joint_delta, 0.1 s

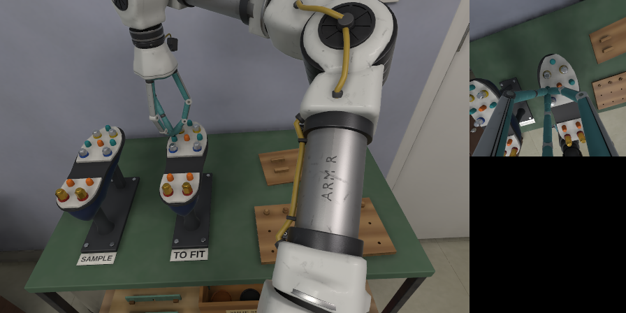R joints 145 20 -110 74 -56 94 7, 627 -15 193, 0 0 -100, -74 -68 0, 0, tips 0 -7 199, 5 2 200, -4 2 199. Torso joints 129. Base. Camera 88 -177 590, 74 3 -67, -2 -100 -6

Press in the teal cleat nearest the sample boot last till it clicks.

R498500499503497494502500t500505499i493496497m505497498 B500500500
